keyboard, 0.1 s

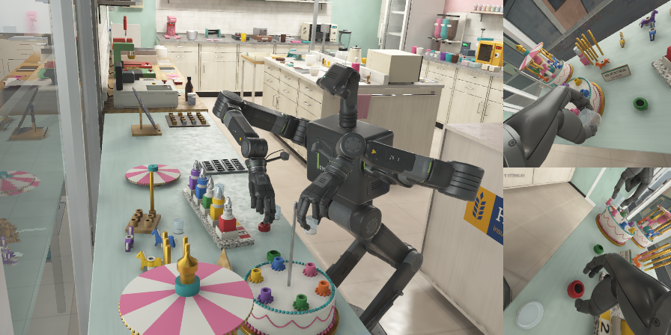R 74 672 1384, 1 100 0, 26 0 -96, 53, tips 14 13 124, 24 81 125, 6 81 125, -10 40 66, -22 39 60. L 184 560 1124, 0 100 0, 78 0 62, 26, tips 16 -27 124, 24 -68 125, 6 -69 125, -10 -43 56, -22 -41 51. Base. Camera 724, 2 35 94, 100 -5 0

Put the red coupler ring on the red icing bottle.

R> f7 x8 thumb 0 5 0 index 0 -2 0 middle 0 -2 0 ring 0 1 -1 little 0 0 -1 L> x15
